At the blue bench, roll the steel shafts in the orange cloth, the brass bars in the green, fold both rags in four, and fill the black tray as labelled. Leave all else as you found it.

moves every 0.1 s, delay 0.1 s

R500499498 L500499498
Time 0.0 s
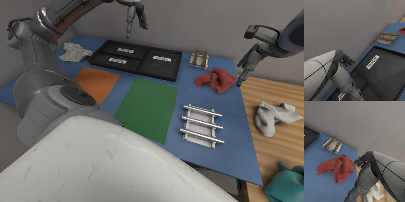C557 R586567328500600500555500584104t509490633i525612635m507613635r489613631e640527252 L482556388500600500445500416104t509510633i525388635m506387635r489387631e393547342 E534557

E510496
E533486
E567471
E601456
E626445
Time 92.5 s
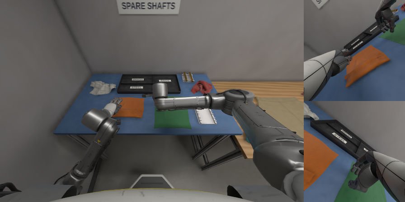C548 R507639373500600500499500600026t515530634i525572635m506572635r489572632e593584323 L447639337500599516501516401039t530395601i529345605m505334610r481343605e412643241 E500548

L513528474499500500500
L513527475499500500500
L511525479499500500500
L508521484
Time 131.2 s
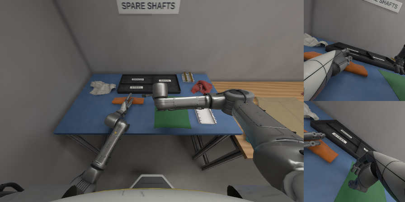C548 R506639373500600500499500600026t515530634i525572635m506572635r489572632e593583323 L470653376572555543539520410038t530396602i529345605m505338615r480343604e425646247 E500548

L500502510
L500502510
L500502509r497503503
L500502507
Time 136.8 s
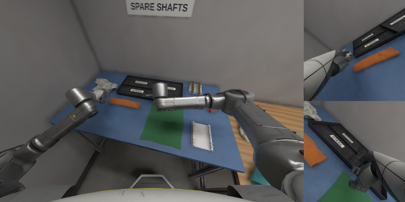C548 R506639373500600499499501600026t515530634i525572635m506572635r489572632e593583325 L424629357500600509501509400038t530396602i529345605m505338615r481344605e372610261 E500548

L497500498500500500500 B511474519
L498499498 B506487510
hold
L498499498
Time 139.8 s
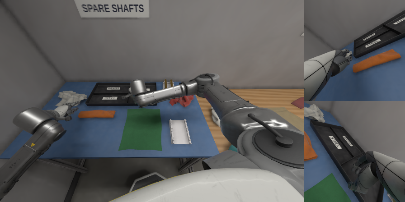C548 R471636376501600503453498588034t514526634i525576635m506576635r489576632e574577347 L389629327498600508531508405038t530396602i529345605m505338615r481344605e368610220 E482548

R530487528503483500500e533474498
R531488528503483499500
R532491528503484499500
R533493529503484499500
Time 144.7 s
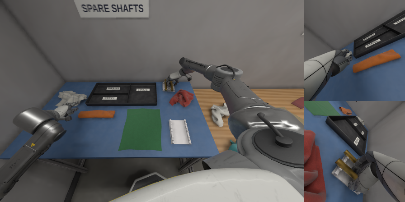C548 R545650434501598521400500504028t515529634i525572636m506573635r489572632e585570346 L388629327497600508531508405038t530396602i529345605m505338615r481344605e367610220 E482548

Rt501504500i500495500m500496500r500494500
Rt501504500i500495500m500496500r500494500
Ri500495500m500496500r500497499
Rt501504500i500495500m500495500r500500499
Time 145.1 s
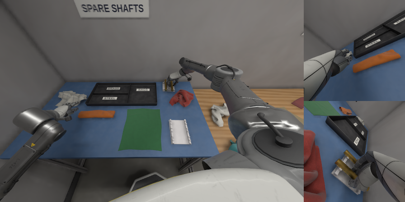C548 R545650434501598521400500504018t516533634i525567636m506569635r489567632e585570346 L388629327497600508531508405038t530396602i529345605m505338615r481344605e367610220 E482548

Rt501504500i500494500m500495500
Rt500505499i500496499m500499500r500499500
Rt502519493i498489495m500495497r500498499
Rt504532486i497483492m500491495r500496499
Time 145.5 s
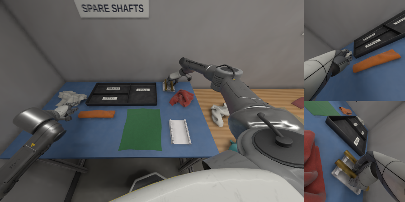C548 R545650434501598521400500504013t516536634i525564636m507567635r489567631e585570346 L389629327497600508531508405038t530396602i529345605m505338615r481344605e367610220 E482548

R500498498t504535483i497480491m499489495r500495498
Rt504534484i497479491
Rt503533484m499489495
Rt503532484
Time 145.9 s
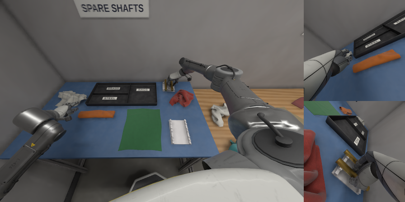C548 R545651434501598521400500504010t517538633i524563635m506566635r489567631e585570345 L388629327497600508531508405038t530396602i529345605m505338615r481344605e367610220 E482548

Rt503532484
Rt503532485
Rt503532485
Rt503532485
R500496498t502532485
Rt502532485
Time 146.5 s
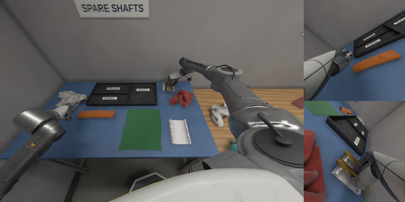C548 R545650434501598521400500503010t517539633i523563635m506566634r489566631e585570345 L388629327497600508531508405038t530396602i529345605m505338615r481344605e367610220 E482548

R500496497t502532485
Rt502532485
Rt502532485i499480492
R500497498t502532485
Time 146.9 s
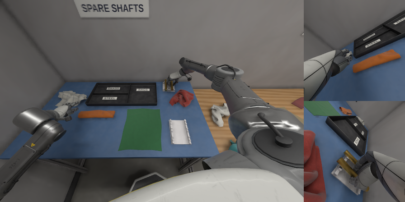C548 R545650434501598521400500504009t517539633i523563635m506566634r489566631e586570345 L389629327497600508531508405038t530396602i529345605m505338615r481344605e367610220 E482548

R500495498t501532485
R500493498t501532485i498481492
R500490498t501529487i498483493m500490496
R500487497t499521492i499487495m500492498r500497499
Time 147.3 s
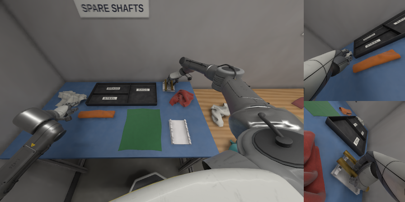C548 R545649434501598521400500504009t517539633i523563635m506565634r489566630e586569345 L388629327497600508531508405038t530396602i529345605m505338615r481344605e367610220 E482548

R500483498t500525490i499485494m500491497
R500480498t500529487i499483493m500490496r500496499
R499481498t501533485i498481492m500490495e500489502
R499484497t501532485
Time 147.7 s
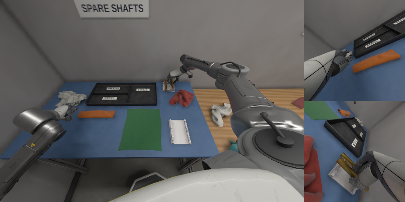C548 R545643434501598521400500504009t517538633i525562635m507565635r489566631e589566345 L388629327497600508531508405038t530396602i529345605m505338615r481344605e367610220 E482548

R500488498t501532485i497482492
R499491498t500532485r500495499
Rt500532485
Rt500532485
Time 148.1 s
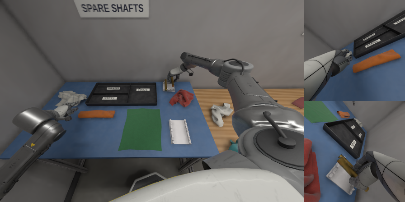C548 R545640434501598521400500504008t517539633i524562635m507565635r489566631e590563345 L388629327497600508531508405038t530396602i529345605m505338615r481344605e367610220 E482548

Rt500532485r500495498
Rt500532485r500494498
Rt500532485
Rt500532485r500495498
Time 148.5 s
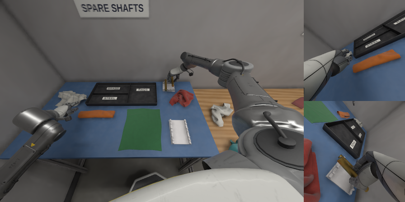C548 R545640434501598521400500504008t517538633i524562635m507565634r488565631e590563345 L388629327497600508531508405038t530396602i529345605m505338615r481344605e367610220 E482548

R500498498t500532485
R500498498t499528487m499489496r500494498
Rt502525488i499488496
Rt502524488i499487495m500494498r500498499
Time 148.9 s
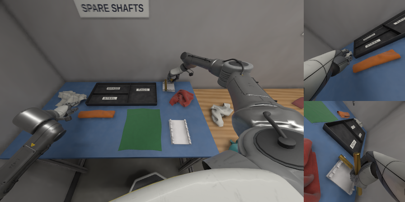C548 R545640434501598520400500504000t518548630i524557633m506559633r488561629e590563345 L388629327497600508531508405038t530396602i529345605m505338615r481344605e367610220 E482548

Rt502525487i498485494m500494498r501498500
Rt502525487
Rt502525487m499493497
R500496497t502525487r500495498
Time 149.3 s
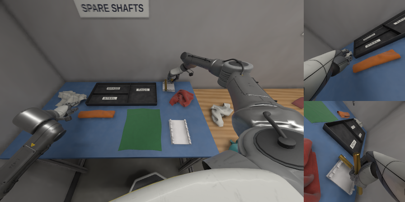C548 R545640434501598520400500504000t519549631i526557634m507559634r489563630e590563345 L388629327497600508531508405038t530396602i529345605m505338615r481344605e367610220 E482548

R500495496t503526487i496485494
R500494496t503526486
R499492495t503526486
R499491494t503527485i495484493
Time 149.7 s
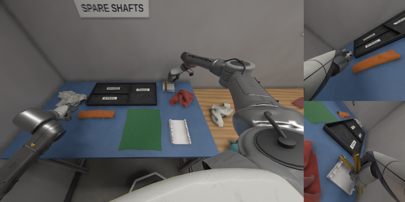C548 R545639433501598520400500504000t519549631i526557635m506558633r489562630e592562344 L388629327497600508531508405038t530396602i529345605m505338615r481344605e367610220 E482548

R500490493t503527486
R500488493t503527485r500496499
R499487491t503527485i497481491
R497488489499501500500t503527485m500494498
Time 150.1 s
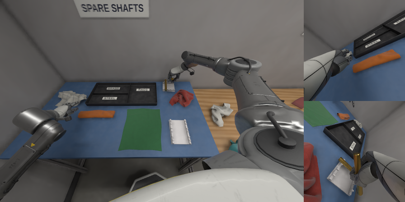C548 R545635431501598521400500504000t519549631i524558635m506558633r489562630e596559343 L388629327497600508531508405038t530396602i529345605m505338615r481344605e367610220 E482548

R496489486t503527485
R494489484498501501500t503527485r500495498
R494490482497501501500t503528485
R493491481496502501500t503528485e506489497
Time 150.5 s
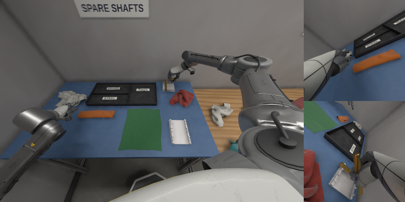C548 R543632425501598518400500506000t519549631i525557635m506557634r488562630e601555341 L388629327497600508531508405038t530396602i529345605m505338615r481344605e367610220 E482548

R491493479496502500500t503528485
R489493477495503500500t503528484
R487495474495503501500t503528484
R488495474495503501500t503528484r501496499
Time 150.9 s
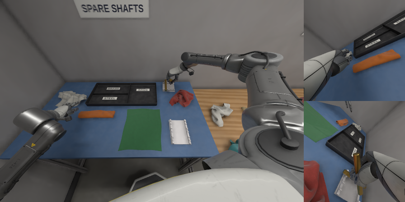C548 R540631417501599512400500509000t519549631i525557635m506557634r488562630e604552339 L388629327497600508531508405038t530396602i529345605m505338615r481344605e367610220 E482548

R487495474495503501500t503529484
R487495474495504500500t503529484
R486496474496505500500t503529484r500495498
R485497473497505500500t503529484m500495498e502488499
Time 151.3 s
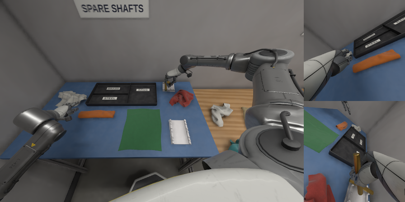C548 R535630407501600505401501514000t519550631i525557635m506557634r489562631e607548337 L388629327497600508531508405038t530396602i529345605m505338615r481344605e367610220 E482548

R485497473498506499500t503529484e502486498
R484497472499507498500t503529484
R484498472500508498500t503529484
R483499471501508497500t503529484
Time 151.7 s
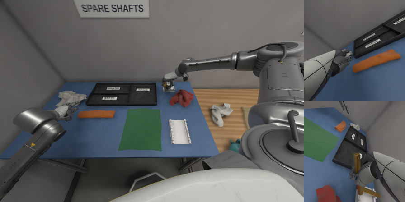C548 R528629395504600503403503525000t519550631i525558635m507557634r489562631e610541335 L388629327497600508531508405038t530396602i529345605m505338615r481344605e367610220 E482548

R483499470502509497500t503529483
R482499470502509497500t503529483
R481500470502510497500t503529483
R481500470503510496500t503529483i496481492
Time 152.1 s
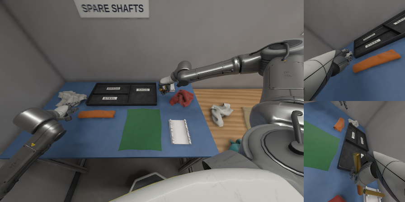C548 R521630383510599504408508537000t519550631i525558635m507557634r489562631e611542335 L388629327497600508531508405038t530396602i529345605m505338615r481344605e367610220 E482548

R481500470503510496500t503529483
R481499471503510496500t503529483i495482492
R481499472503510497500t503530483i493487494
R481500471503510497500t503529483i494485493
